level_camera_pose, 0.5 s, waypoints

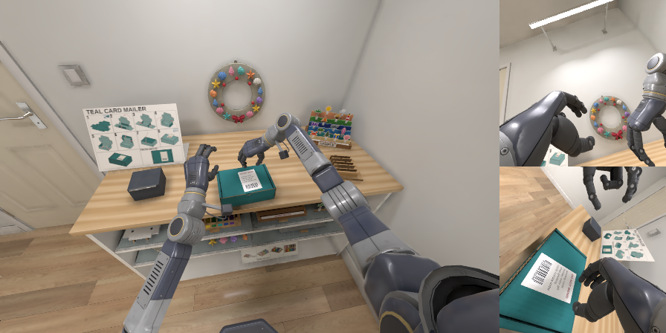R 7 490 557, -7 97 23, -99 -4 -11, 37, tips 12 20 124, 21 72 125, 4 72 125, -12 73 122, -27 75 109. L -119 370 446, 20 34 92, 17 91 -38, 46, tips 15 -17 124, 23 -77 126, 7 -77 125, -10 -40 66, -21 -40 59. Base. Camera 1428, 0 67 74, 100 0 0
R502622389493597523401496489037t500500500i500500500m500500500r500500500l500500500 L470592361520534592517591462046t500500500i500500500m500500500r500500500l500500500 B500500500

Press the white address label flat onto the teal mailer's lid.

R526612383493597523401496489036t503501500 L470592361520534592517591463046
